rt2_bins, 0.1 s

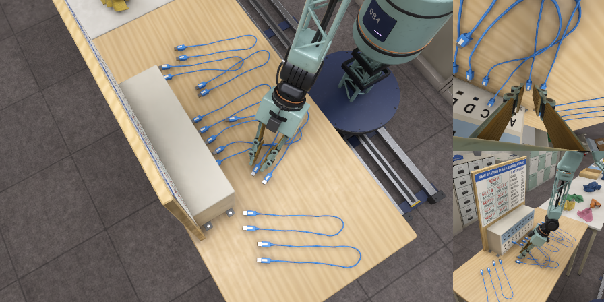R 774 217 50, 44 23 -87, -45 89 0, 26. Camera 1017 463 1093, -15 -30 -94, -86 51 -2

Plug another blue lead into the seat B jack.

0 128 128 124 128 128 128 218
